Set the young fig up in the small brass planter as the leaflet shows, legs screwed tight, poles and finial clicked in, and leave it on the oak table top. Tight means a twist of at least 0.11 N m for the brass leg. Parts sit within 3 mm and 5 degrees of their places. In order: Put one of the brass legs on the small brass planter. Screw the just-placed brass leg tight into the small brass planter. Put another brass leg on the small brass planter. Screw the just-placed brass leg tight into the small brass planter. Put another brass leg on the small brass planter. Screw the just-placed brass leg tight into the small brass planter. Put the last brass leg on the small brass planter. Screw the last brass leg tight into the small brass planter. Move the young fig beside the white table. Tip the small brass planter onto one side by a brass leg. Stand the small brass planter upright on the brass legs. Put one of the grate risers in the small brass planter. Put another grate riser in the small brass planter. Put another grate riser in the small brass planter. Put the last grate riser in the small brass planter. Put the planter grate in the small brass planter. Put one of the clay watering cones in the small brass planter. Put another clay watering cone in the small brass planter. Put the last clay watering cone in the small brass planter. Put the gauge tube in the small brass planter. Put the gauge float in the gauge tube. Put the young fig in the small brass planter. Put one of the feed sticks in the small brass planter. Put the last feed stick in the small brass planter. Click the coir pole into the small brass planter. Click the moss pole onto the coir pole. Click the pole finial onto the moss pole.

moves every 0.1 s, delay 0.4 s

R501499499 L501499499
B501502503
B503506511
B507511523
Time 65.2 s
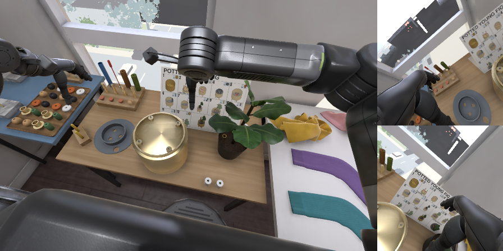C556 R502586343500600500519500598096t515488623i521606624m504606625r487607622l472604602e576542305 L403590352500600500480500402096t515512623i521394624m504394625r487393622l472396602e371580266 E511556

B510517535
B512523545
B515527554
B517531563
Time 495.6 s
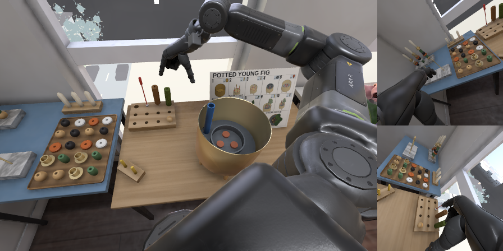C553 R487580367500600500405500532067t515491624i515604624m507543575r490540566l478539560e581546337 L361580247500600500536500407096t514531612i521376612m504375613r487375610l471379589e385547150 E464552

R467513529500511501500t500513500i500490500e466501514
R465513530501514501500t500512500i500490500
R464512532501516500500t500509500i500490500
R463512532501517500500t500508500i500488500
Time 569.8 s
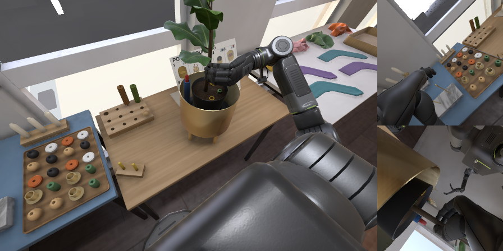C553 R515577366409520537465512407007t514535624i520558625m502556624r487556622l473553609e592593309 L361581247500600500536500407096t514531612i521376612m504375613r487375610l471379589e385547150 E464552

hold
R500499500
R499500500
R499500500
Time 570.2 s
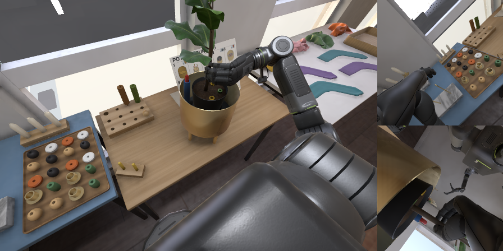C553 R515577367410520538464513408007t514535624i520558625m502556624r487556622l473553609e592593309 L361581247500600500536500407096t514531612i521376612m504375613r487375610l471379589e385547150 E464552

R500499500
R500500500
hold
R499501499
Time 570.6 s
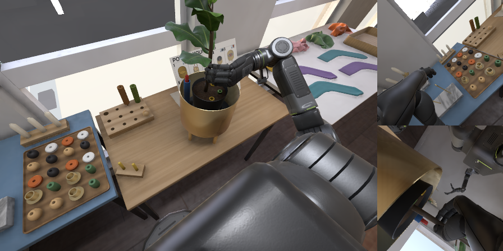C553 R515578367410520538464513408007t514535624i520558625m502556624r487556622l473553609e592594309 L361581247500600500536500407096t514531612i521376612m504375613r487375610l471379589e385547150 E464552

R500498500
R500498500
hold
hold
hold
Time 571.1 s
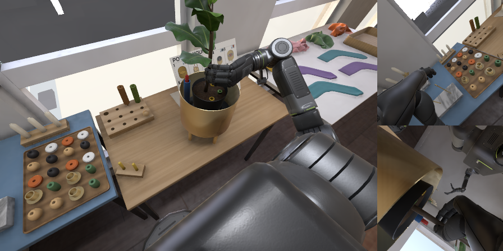C553 R516578367410520538464513408007t514535624i519558625m502556624r487556622l473553609e592594309 L361581247500600500536500407096t514531612i521376612m504375613r487375610l471379589e385547150 E464552

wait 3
R499499500
R499499501499500500500
R499499503498500500500
R498500504
R498500503499500499500
hold
hold
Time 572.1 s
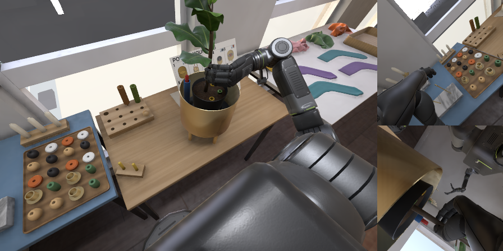C553 R515578367410520538464512407007t514535624i519558625m502556624r487556622l473553609e591594309 L361581247500600500536500407096t514531612i521376612m504375613r487375610l471379589e385547150 E464552

Rt499527489i500483493m502489495
R499502500t498513496i501492498m501495498r500499500
Rt500499500i501500500m501500500r500501500
Ri500501500m500501500l500501500
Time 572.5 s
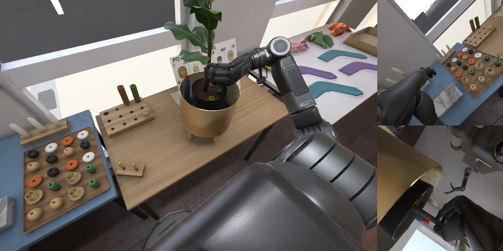C553 R515578368410521537464511407007t514535624i519558625m502556624r487556622l473553609e591593310 L361581247500600500536500407096t514531612i521376612m504375613r487375610l471379589e385547150 E464552

R500501501t500499500i499502500m500502500r500502500l500502500
R501500501t500499500i500502500m499502500r500503500l500503500
R507498498t500497500i500504500m499504500r500504500l500505500
R515495493t501491499i501510500m500509500r500511500l500514500
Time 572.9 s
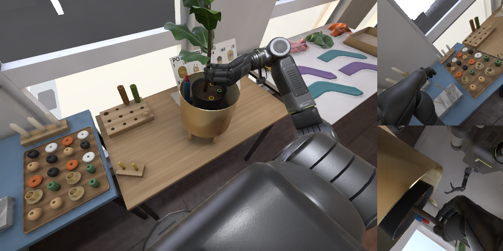C553 R515578368410521537464511407011t514532625i520559625m502557625r487556622l473553609e591593310 L361581247500600500536500407096t514531612i521376612m504375613r487375610l471379589e385547150 E464552

R520492485t501493499m501508500r500510500l500511500
R518489476499501499500i501504500m501506500r500508500l500509500
R505485461494505491500m502503500l499506500
R489481449488510483500l499504500e522488480
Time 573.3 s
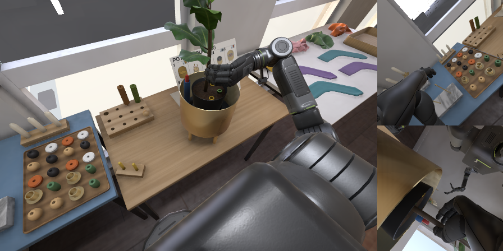C553 R517578368410521537464511407017t514530625i519563625m501561625r487560622l473558609e592593309 L361581247500600500536500407096t514531612i521376612m504375613r487375610l471379589e385547150 E464552

R473478445483514477500e525470494
R461479447480514475500e522453515
R452482453480512477500e515434534
R446485460483509481500e508418543
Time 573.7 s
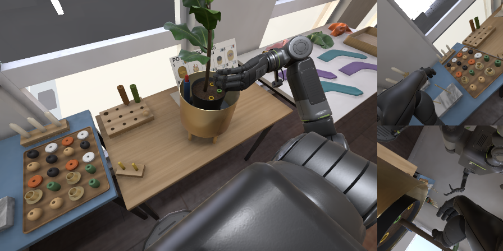C553 R521572352416535542458508410030t514524624i520569625m503569625r487570622l473571609e598593300 L361580247500600500536500407096t514531612i521376612m504375613r487375610l471379589e385547150 E464552

R443487469489505489500e498408541
R441488476495502496500e487399534
R440489484498501500500e472402529
R438489491
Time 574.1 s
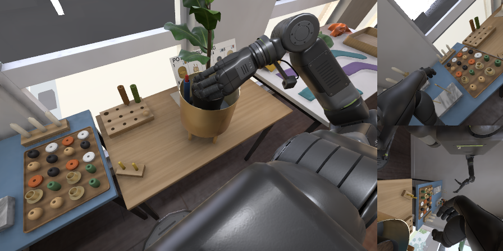C553 R504566332442570541444502417030t514524624i520569625m504569625r487570622l472572609e605567312 L361581247500600500536500407096t514531612i521376612m504375613r487375610l471379589e385547150 E464552

R437489497
R439489504
R452492506
R468495507
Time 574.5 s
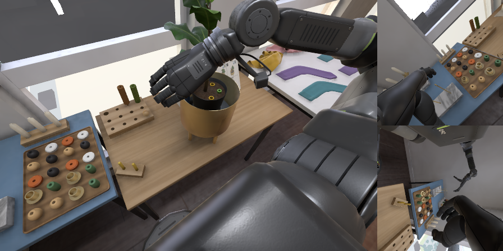C553 R482562324446575539442501419030t514524624i521569625m504569625r487570622l472572609e599535322 L361581247500600500536500407096t514531612i521376612m504375613r487375610l471379589e385547150 E464552

R485497506
R496498504
hold
hold
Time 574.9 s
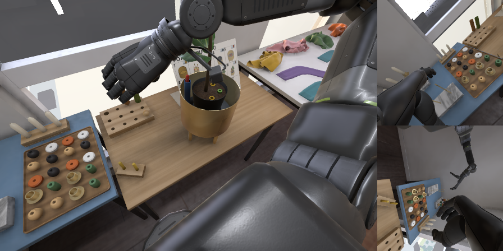C553 R460559324446575538442500418030t514524624i521569625m504569625r487570622l472572609e574508331 L361581247501600500536500407096t514531612i521376612m504375613r487375610l471379589e386547150 E464552

hold
hold
hold
R501500503
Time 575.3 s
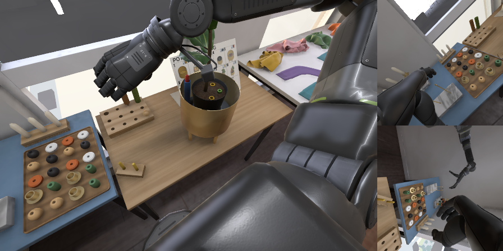C553 R458559325445574539442500418030t514524624i521569625m504569625r487570622l472572609e572507331 L361581247500600500536500407096t514531612i521376612m504375613r487375610l471379589e385547150 E464552

R502500504
hold
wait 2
Ri501501500
Rt500497501i500506501m500496498r500499500
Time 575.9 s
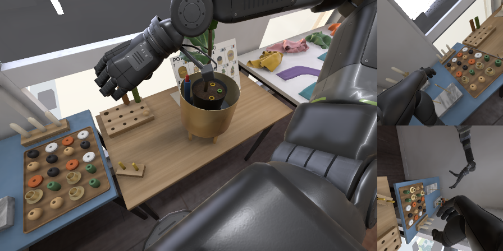C553 R458559326445574539442500418030t514524624i521569625m504569625r487570622l472572609e573508331 L361581247501600500536500407096t514531612i521376612m504375613r487375610l471379589e385547150 E464552

Rt500486502i498518502m501484487r501487493l501494499
Rt501475501i496527500m502475468r502472474l504480490
Rt501471498i495525498m502482463r502474459l507467469
Rt500478497i496518497m501493471r502487458l505475459
Rt500488498m501499482r501497476l501492467
Rl500500485
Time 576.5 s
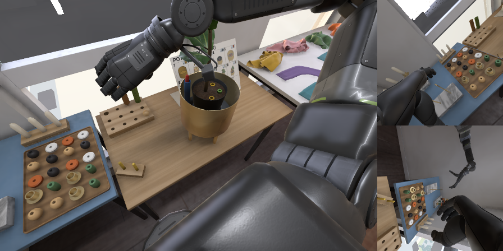C553 R459559326445574539442500418039t514515626i520582627m504557615r488560617l473567608e573508331 L361581247500600500536500407096t514531612i521376612m504375613r487375610l471379589e385547150 E464552

Rr500500498
R501500501t500503501i500497501r500501496l500500496
R506500502498505498500t500508501i500492501m500500499
R514501503496511496500t500513501i500488501
